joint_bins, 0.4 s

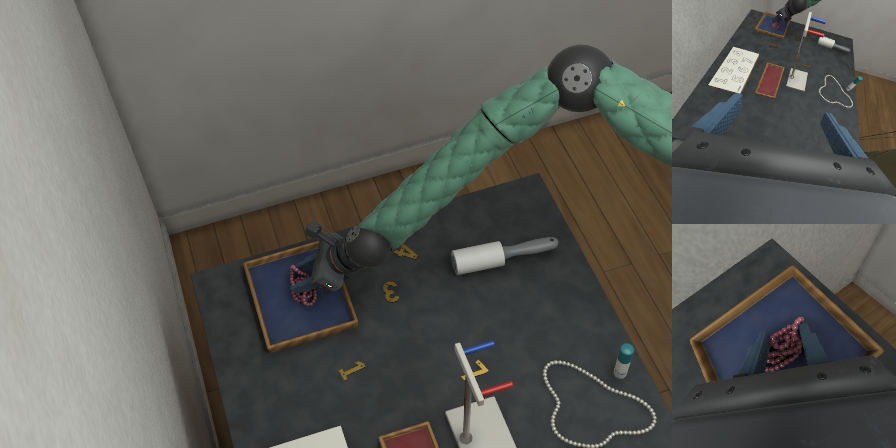R joints -63 127 26 79 -125 27 86, 952 -709 40, 65 -33 -69, -45 -89 0, 43. L joints 59 35 -30 109 -83 83 -25, 756 95 347, 10 -81 -58, -99 -9 -5, 110. Torso joints 591. Camera 1057 430 1760, -10 -58 -81, -96 28 -8

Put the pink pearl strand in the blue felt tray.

130 127 127 130 128 129 127 104 128 128 128 128 128 128 128 255 128
